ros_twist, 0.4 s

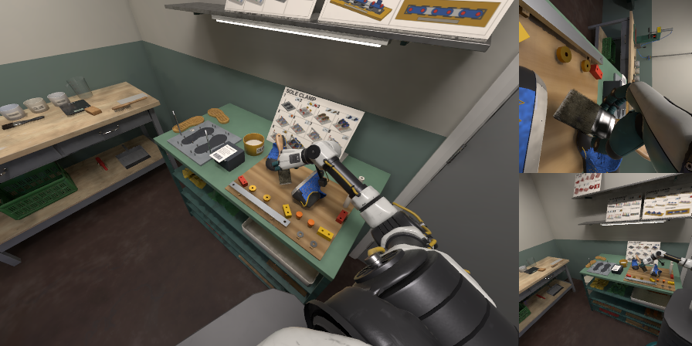R 529 -433 103, 60 -19 -78, 35 94 4, 45, tips 15 16 124, 24 75 125, 6 76 125, -10 43 56, -22 42 51. Base. Head -30 45. Camera 65 -47 670, 61 -35 -71, -50 -87 0

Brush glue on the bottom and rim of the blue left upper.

twist: {linear: {x: -0.003, y: -0.001, z: -0.024}, angular: {x: 0.00, y: 0.00, z: 0.00}}
gripper: {position: 0.030}
thumb: {thumb_x: 0.000, thumb_y: 0.000, thumb_z: 0.000}
index: {index_x: 0.000, index_y: 0.000, index_z: 0.000}
middle: {middle_x: 0.000, middle_y: 0.000, middle_z: 0.000}
ring: {ring_x: 0.000, ring_y: 0.000, ring_z: 0.000}
little: {little_x: 0.000, little_y: 0.000, little_z: 0.000}
cmd_vel: {linear: {x: 0.000, y: 0.000}, angular: {z: 0.000}}
head: {pan: 0.00, tilt: 0.00}
